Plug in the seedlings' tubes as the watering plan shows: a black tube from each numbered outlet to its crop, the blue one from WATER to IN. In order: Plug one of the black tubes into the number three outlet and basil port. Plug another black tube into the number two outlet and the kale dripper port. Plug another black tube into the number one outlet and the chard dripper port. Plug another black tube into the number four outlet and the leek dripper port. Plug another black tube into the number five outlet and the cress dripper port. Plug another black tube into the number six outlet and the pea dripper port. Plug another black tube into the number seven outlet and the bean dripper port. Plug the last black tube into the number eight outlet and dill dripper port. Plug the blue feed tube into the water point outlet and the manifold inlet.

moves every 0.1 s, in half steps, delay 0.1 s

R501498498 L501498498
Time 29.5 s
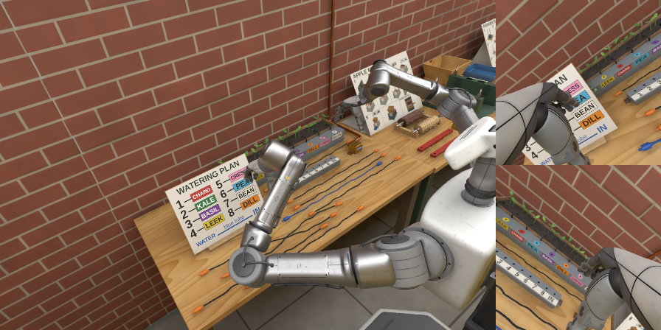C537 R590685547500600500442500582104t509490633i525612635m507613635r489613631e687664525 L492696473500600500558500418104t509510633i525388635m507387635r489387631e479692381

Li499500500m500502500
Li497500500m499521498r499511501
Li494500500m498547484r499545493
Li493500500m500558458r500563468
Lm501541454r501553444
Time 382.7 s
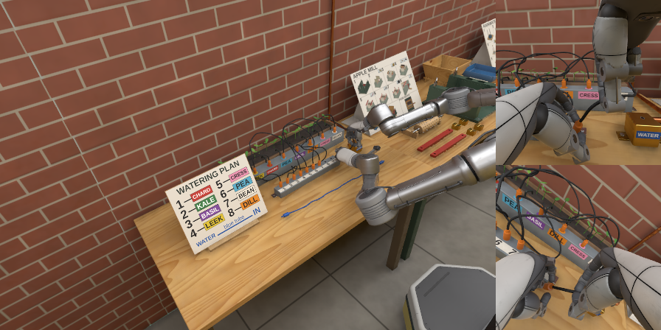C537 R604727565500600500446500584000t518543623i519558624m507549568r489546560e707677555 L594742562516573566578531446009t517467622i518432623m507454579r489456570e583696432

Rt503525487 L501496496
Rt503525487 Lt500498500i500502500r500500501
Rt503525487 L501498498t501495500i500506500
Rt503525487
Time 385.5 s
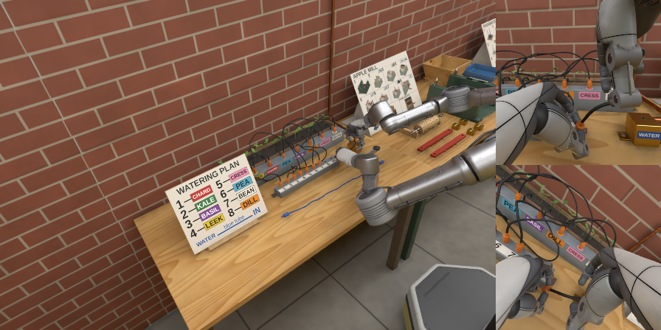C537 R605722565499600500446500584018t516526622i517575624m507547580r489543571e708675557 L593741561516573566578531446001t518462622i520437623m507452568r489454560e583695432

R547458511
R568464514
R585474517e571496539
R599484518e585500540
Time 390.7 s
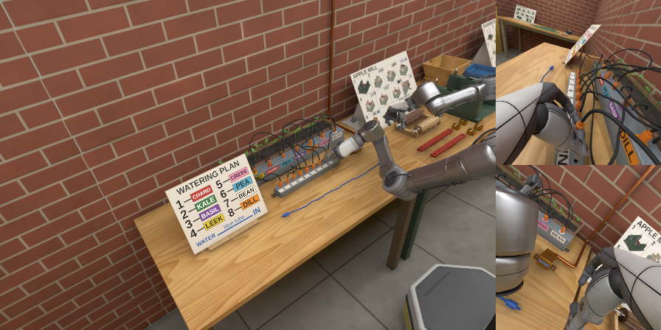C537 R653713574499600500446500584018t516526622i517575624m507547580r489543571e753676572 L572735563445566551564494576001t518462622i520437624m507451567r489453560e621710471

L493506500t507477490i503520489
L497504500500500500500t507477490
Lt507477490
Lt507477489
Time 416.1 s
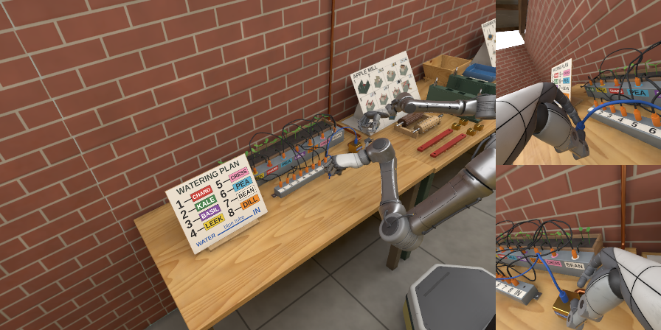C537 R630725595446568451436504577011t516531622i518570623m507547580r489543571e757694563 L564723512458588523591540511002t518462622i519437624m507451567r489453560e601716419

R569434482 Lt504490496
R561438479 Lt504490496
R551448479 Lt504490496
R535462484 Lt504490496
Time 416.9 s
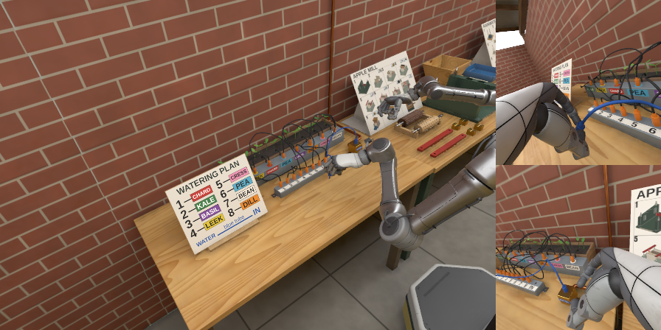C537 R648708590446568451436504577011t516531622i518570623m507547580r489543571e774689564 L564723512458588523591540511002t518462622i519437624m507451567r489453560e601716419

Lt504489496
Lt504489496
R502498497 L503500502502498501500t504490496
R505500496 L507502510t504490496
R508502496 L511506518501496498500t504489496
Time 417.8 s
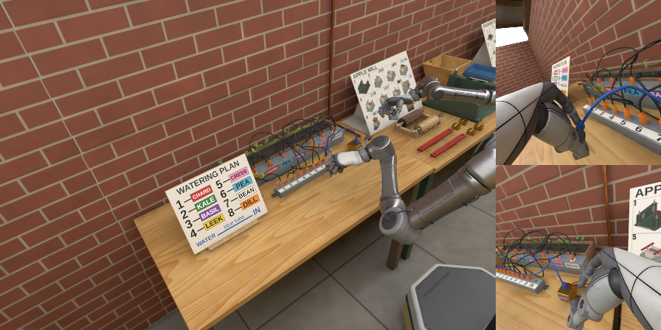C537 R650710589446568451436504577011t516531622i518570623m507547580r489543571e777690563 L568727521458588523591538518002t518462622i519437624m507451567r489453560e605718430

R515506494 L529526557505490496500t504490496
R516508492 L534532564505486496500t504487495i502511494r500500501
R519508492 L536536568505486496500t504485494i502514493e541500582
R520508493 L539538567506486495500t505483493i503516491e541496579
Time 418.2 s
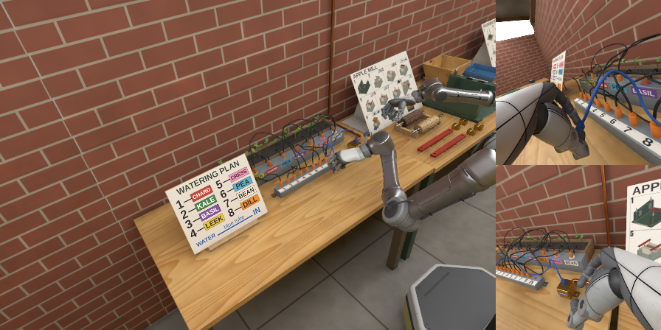C537 R653711588446568451436504577011t516531622i518570623m507547580r489543571e780691562 L575734535458588522589535528002t518462622i519437623m507451567r489453560e613720446

R522510491 L539538565506486495500t504480492i503517491e546494575
R523510490 L537532561506486495500t505478491i504519489e547490574
R523510490 L530524556508484493500t505478490i501521487
R523512490 L521514551510482493500
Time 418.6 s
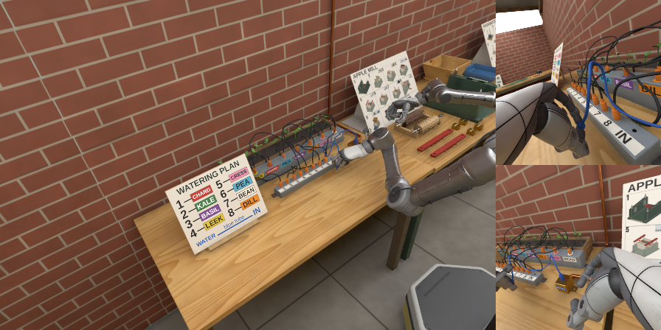C537 R657714587446568451436504577011t516531622i518570623m507547580r489543571e783691561 L582741547459589521587531538001t518462622i519437623m507451567r489453560e621719457

R522510491 L516504548510480493500i504520488
R522510491 L509494544510478493500
R523510490 L503484540510476493500
R521510489 L497476533515476494500
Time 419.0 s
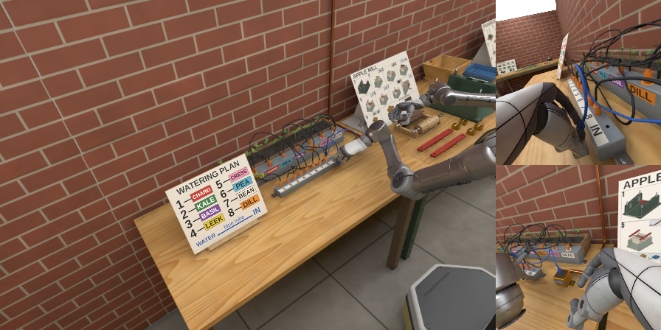C537 R663717585446568451436504577011t516531622i518570623m507547580r489543571e790692558 L585741559460589521580522556001t518461622i520437623m507451567r489453560e630711475

R521510489 L493472530516476495500
R520510490 L487472523520478497500
R522510491 L487474520523482500500
R519508492 L486482515525486504500
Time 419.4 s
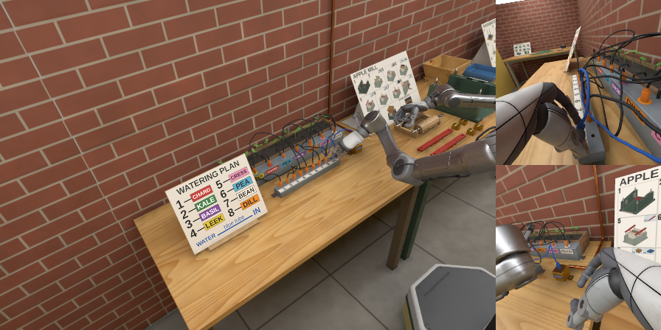C537 R668720584446568451436504577011t516531622i518570623m507547580r489543571e794692556 L582736565458587527570511571001t518461622i520437623m507451567r489453560e633705484

R517508491 L489488512525490507500
R516508492 L492496507526492509500
R513506492 L495502504526496512500t505480491i502519489
R512504494 L497506500523498513500t506478490i503521488
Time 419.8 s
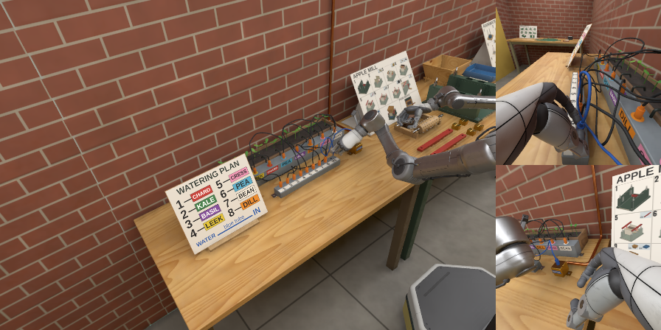C537 R671721583446568451436504577011t516531622i518570623m507547580r489543571e798692554 L580734568451577540565502576001t518461622i521437624m507451567r489453560e633707482

R512504494 L498508499522500511500t505483493i501516491r500500499
R509504494 L497508498517500511500t505489496i500511495
R506504495 L497506498514500508500t505490496i502509496
R506502495 L500504497511500506500t505490496e493504492
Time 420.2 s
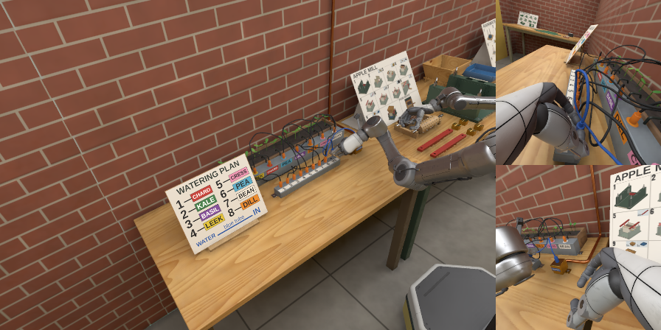C537 R673723582446568451436504577011t516531622i518570623m507547580r489543571e800692553 L580736569445568549564497576002t518462622i519437624m507451567r489453560e634710479

L500502497506500505500t505490496i501509496
Lt505490496
Lt505490496
Lt505490496
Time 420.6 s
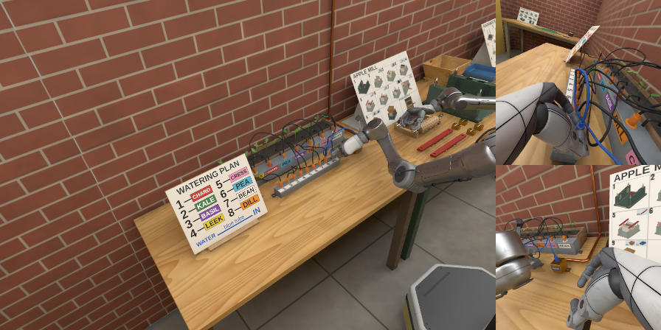C537 R674723582446568451436504576011t516531622i518570623m507547580r489543571e800692553 L580736569444565551565496576002t518462622i519437624m507451567r489453560e633711478

Lt505490496
Lt505490496
Lt505490496
R498498496 L498500496t505490496
L496500495t505490496
R498498496 Lt505490496
Lt505490496
Lt505489496
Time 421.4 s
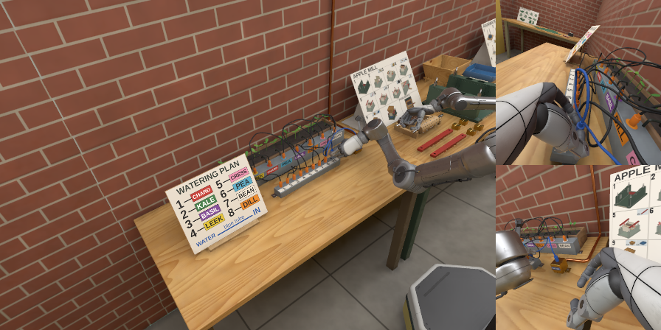C537 R674723582446568451436504576011t516531622i518570623m507547580r489543571e800692553 L579736568444565551565496576002t518462622i519437624m507451567r489453560e633711477

Lt505489496
Lt505490496
L498500496497502498500t505490496
L496504495495502496500t505490496
L495506494494502495500t505490496
L496506495494504495500t505490496
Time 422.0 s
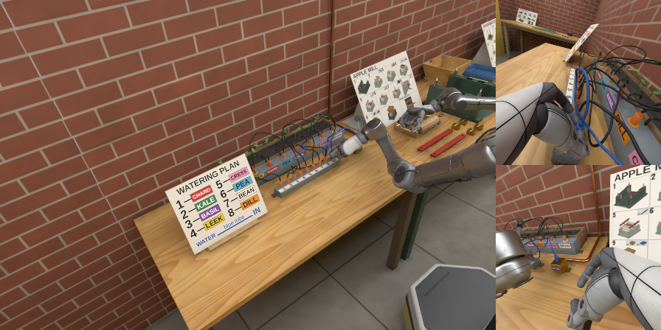C537 R674723582446568451436504576011t516531622i518570623m507547580r489543571e800692553 L579738568446568549565497576002t518462622i519437624m507451567r489453560e632711477

L498506496495502496500t505490496
L498508496t504490496
L500508497498500499500t504490496
L500506497t504489496
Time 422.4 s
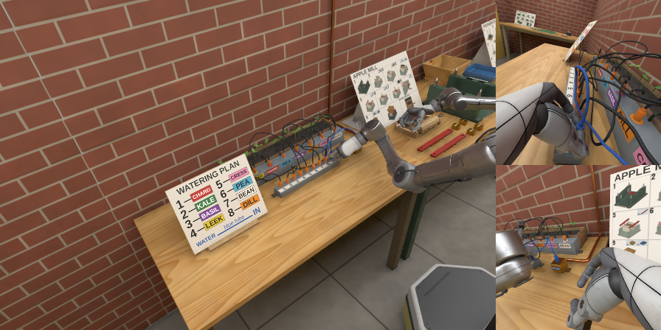C537 R674723582446568451436504576011t516531622i518570623m507547580r489543571e800692553 L578740568447570548566498575002t518462622i519437624m507451567r489453560e632711477

L500504497t504489496
Lt504490497
Lt504490497
Lt504487496i502511495r500500501
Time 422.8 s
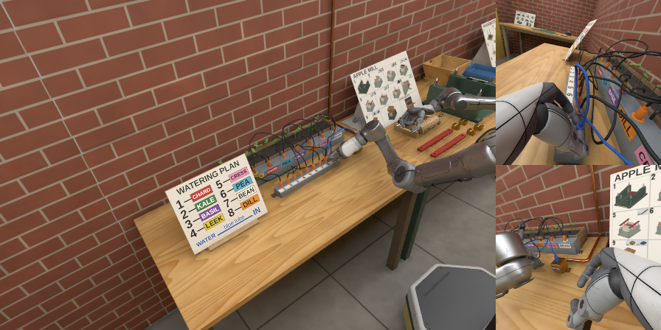C537 R674723582446568451436504576011t516531622i518570623m507547580r489543571e800692553 L578740568448570548566498575002t518462622i519437624m507451567r489453560e632711477

Lt505485494i503513493
Lt505483493i503515492
L500502497t505480491i503519490
L498508496t505482492i503517491
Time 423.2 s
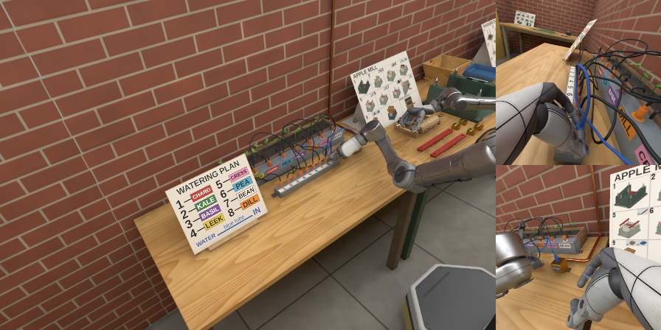C537 R674723582446568451436504576011t516531622i518570623m507547580r489543571e800692553 L579741568448570548566498575002t518462622i520437623m507451567r489453560e633711477

L498512496t505480491i502519489
L498514496t505478490i502521488
L500514497t505478490i503520488
L497518498t506478491i502521488
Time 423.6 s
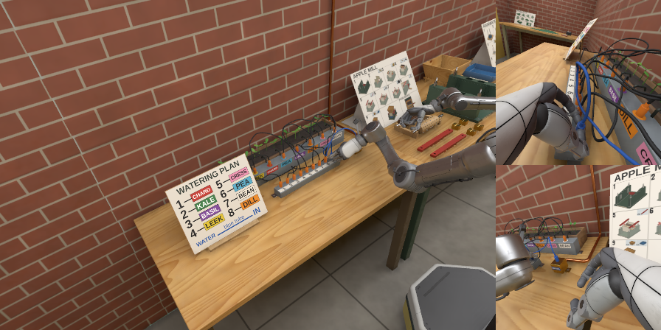C537 R674723582446568451436504576011t516531622i518570623m507547580r489543571e800692553 L579742568447570548566498575002t518462621i521437623m507451567r489453560e633711477

L497520498t505478491
L497522498
L498518499t506477490i504520489
Lt502478491i504521488
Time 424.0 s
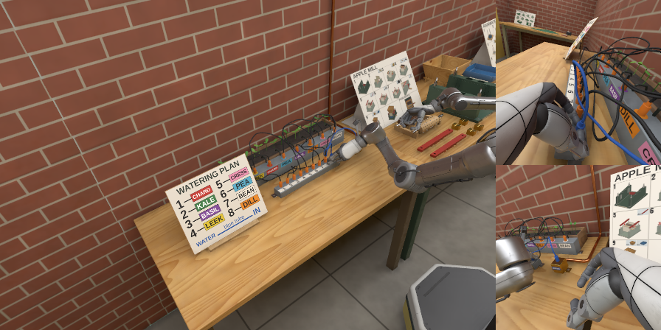C537 R674723582446568451436504576011t516531622i518570623m507547580r489543571e800692553 L579743568447570548566498575002t518462622i519437623m507451567r489453560e633711478

Lt502478491
Lt502478491
Lt502478491
Lt502478491
Lt502478491
L498510499t502478491
L498500499t502478491
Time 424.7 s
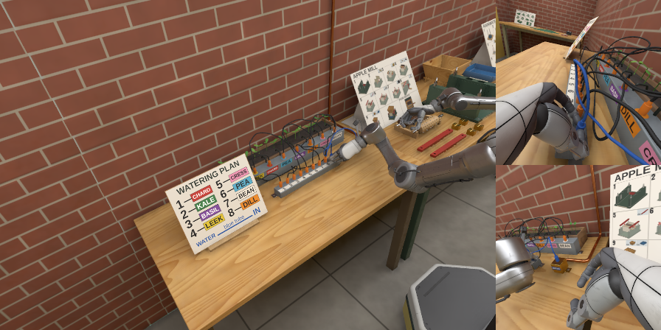C537 R674723582446568451436504576011t516531622i518570623m507547580r489543571e800693553 L579744567447570548566498575002t518462622i520437623m507451567r489453560e633711478

L498496499t501489496i501511495
L498496499t500500499i500501500
L498496499t500501500i500499500
hold
Lt500501500i500499500
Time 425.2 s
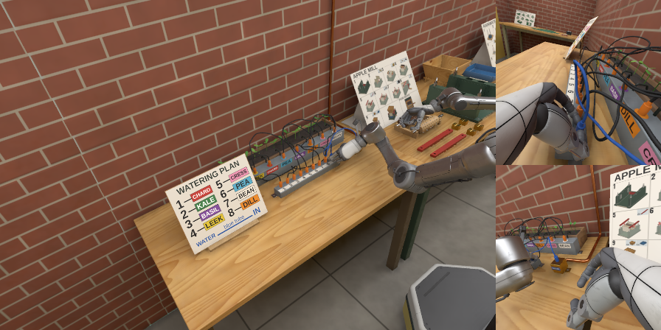C537 R674723582446568451436504577011t516531622i518570623m507547580r489543571e800692553 L579743568448570548566498575005t517464622i520435623m507451567r489453560e633711477

hold
Lt499505500i500495500m500500501
Li498494500m500501506r500502505
Lm500502508r500503507
Lm500502508r500503507
L501496496i499500500m500500506r500501505
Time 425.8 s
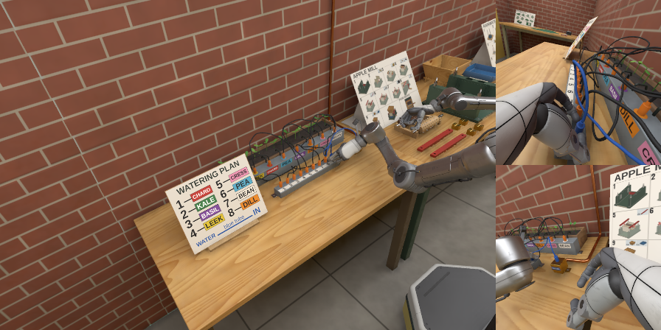C537 R674723582446568451436504576011t516531622i518570623m507547580r489543571e800692553 L578743568448570548566498575011t517468622i519430623m507452573r489455565e633711477

R501496498 L503494492m500500505r500500504
R503494500500502500500 L510490487
R502490501 L516486482
R503490502500504500500 L523480477
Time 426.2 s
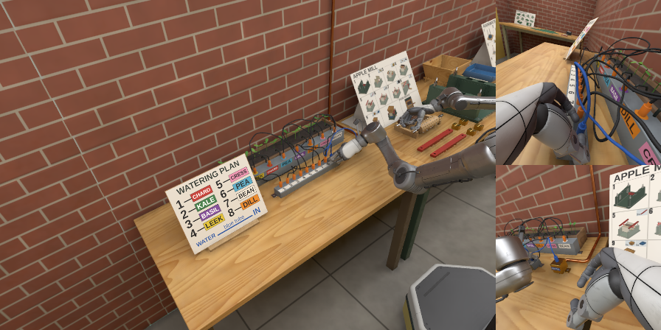C537 R674722582445568451436504577011t516531622i518570623m507547580r489543571e800692553 L580742567448570548566498575011t517469622i518429623m507453579r489456571e633712476

R505488504500504500500 L526470472502502501500
R505486504500506500500 L526460469500506500500
R505482506502506501500 L519448475500510500500e487512478
R507482508502506501500 L509434482502516501500e476506479
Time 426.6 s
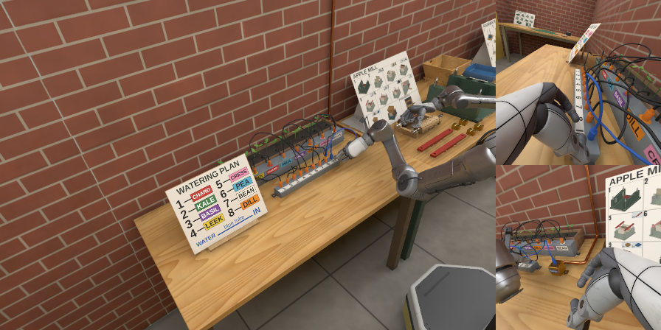C537 R675720584444568453439504579011t516531622i518570623m507547580r489543571e801692552 L586735561449570550569498573011t517469622i518429623m507453580r489456571e633717469

R507480510500508500500 L497420490503522500500e465500481
R509478512500508500500e505490504 L488412496503528500500e457492484
R509474512500508500500e506488505 L479404501502534501500e450486487
R510472513500510500500 L474400505502536501500e446480489
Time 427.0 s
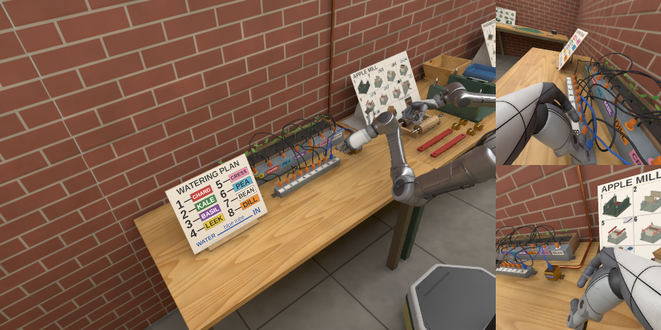C537 R677716587441568456443504582011t516531622i518570623m507547580r489543571e803690553 L585717560459569559581497559011t517469622i518429623m507453580r489456571e624716465

R512472514500512500500 L472396504504538501500e443474492
R513470515500512500500t499496500i499504500 L472396507504538501500t499504500i499496500e444470495
R512468517502512501500t499493500i499507500 L474398505503538500500t499508500i499493500e444464500
R512470517500512500500t499490500i499510500 L476402502503536500500t498510500i499490500e447464500
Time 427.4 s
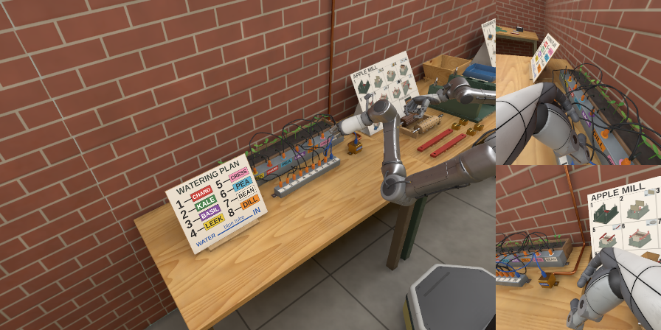C537 R679710590438567461450504586012t516531622i518571623m507547580r489543571e805689552 L581698562475568569593496537013t516469622i518429624m507453580r489456571e615712464

R512470517500512500500t498489501i499510501 L480410493504532501500t498511502i499490502e452468496
R512472514500510500500t498489505i499511505 L493424480504528501500t497511505i499489505e461476488
R510472513500510500500t497488508i500508507 L506444462503524500500t498511508i500490508
R510474510502510501500t498489506i500506506 L522468449503518500500t498510506
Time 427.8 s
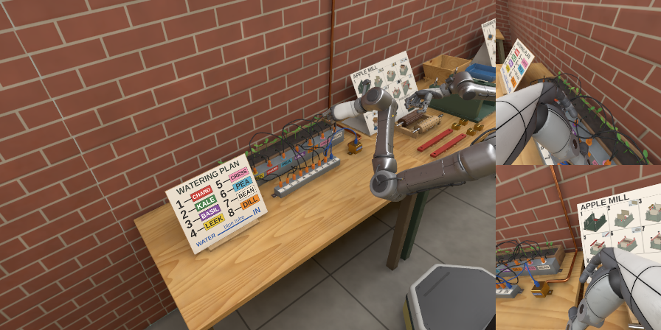C537 R682704595434567467458504591034t514516626i516586627m507547580r489543571e806688552 L578678560494567574599496512035t514484626i516413628m507453580r489456571e604705462

R508476509502508501500t499496502i500503503 L536492439501510498500
R507478510500508500500t500498500 L551514443500506500500t500502500
R507482510500506500500 L561534459500504500500t500501500e524538468
R507484508500506500500t500501501 L566550480t501498500e531538476
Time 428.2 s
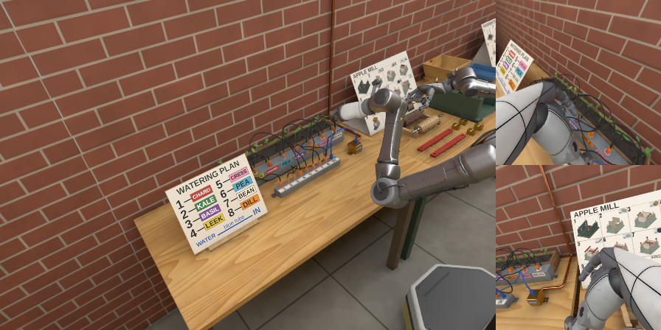C537 R684699598432567471464504593043t512509630i516590631m507547580r489543571e807687553 L587678549500566575600496504044t512491630i517409632m507453580r489456571e607712454

R505486506500506500500 L570560501e541536483
R505486504500504500500t500502500 L566560512
R505488504500504500500 L558552514500502500500
R503490502 L544542511
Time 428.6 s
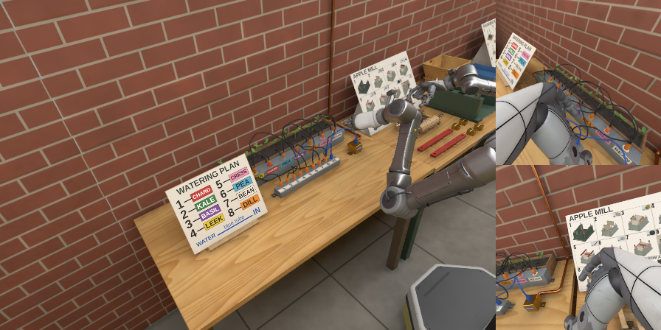C537 R685696600431567473467504594042t512511631i516590631m507547580r489543571e807686553 L602690550500566575600496504042t512489630i517409632m507453580r489456571e616718451

L530528507
R500496497 L518516503
R500496497
hold
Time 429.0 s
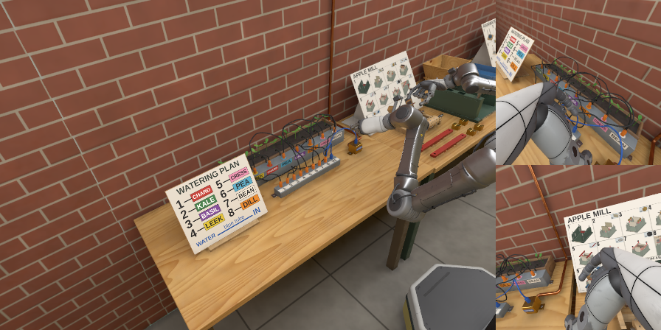C537 R685696601430567474468504595041t512511630i516590631m507547580r489543571e807686553 L607695551501566575600496503042t512489630i517409632m507453580r489456571e619721451

hold
R500498497
hold
R500498497500502500500
hold
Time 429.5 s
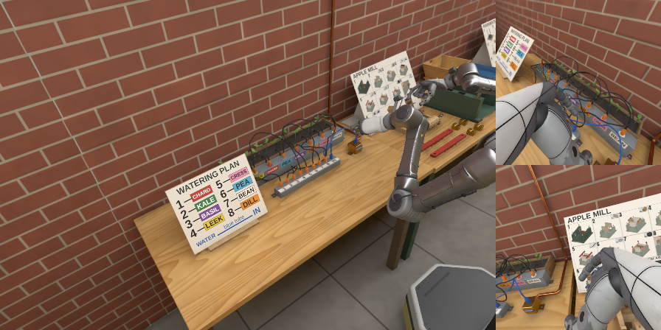C537 R685696601430567474469504595041t512511630i516590631m507547580r489543571e807686553 L607695551501566575600496503042t512489630i517409632m507453580r489456571e619720451

hold
hold
R500498497
hold
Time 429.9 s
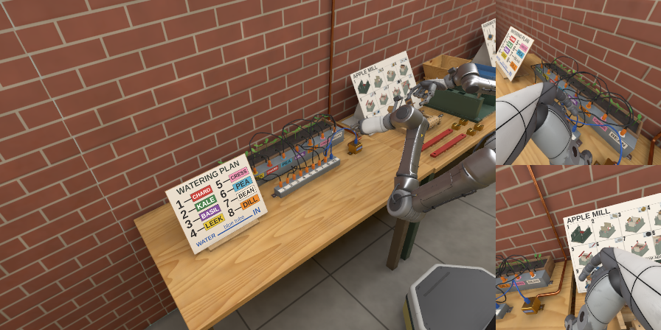C537 R685696601430567474469504595041t512511630i516590631m507547580r489543571e807686553 L607695551501566575600496503042t512489630i517409632m507453580r489456571e619720451

hold
hold
hold
hold
